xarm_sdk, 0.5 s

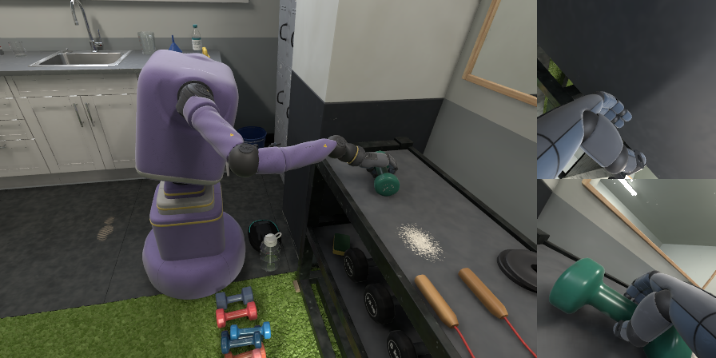R 705 -509 872, 51 -5 -86, 79 -36 50, 21, tips 14 21 105, 26 57 107, 7 57 107. L 476 23 698, 53 -31 79, -70 37 61, 50, tips 17 -8 105, 26 -74 107, 7 -74 107. Camera 178 -1210 1380, 16 81 -56, 98 -18 2
right.set_servo_cartesian([704.8, -508.5, 871.8, 149.9, -8.3, 70.5])
right.set_gripper_position(214)
right.move_thumb(14.2, 20.8, 105.5)
right.move_index(26.3, 57.2, 106.6)
right.move_middle(7.2, 57.2, 106.6)
left.set_servo_cartesian([476.0, 22.7, 698.5, 37.8, -1.4, 61.3])
left.set_gripper_position(520)
left.move_thumb(16.6, -7.6, 105.4)
left.move_index(26.3, -73.6, 107.0)
left.move_middle(7.2, -73.6, 107.0)

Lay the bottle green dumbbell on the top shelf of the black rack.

right.set_servo_cartesian([704.2, -508.1, 876.3, 150.2, -8.4, 70.4])
right.set_gripper_position(55)
right.move_thumb(20.6, 54.1, 92.1)
right.move_index(26.3, 35.2, 95.5)
right.move_middle(7.2, 45.9, 102.0)
left.set_servo_cartesian([475.9, 22.7, 698.7, 37.7, -1.3, 61.3])
left.set_gripper_position(518)
left.move_thumb(17.2, -7.4, 106.2)
left.move_index(26.3, -73.8, 107.0)
left.move_middle(7.2, -74.2, 106.8)
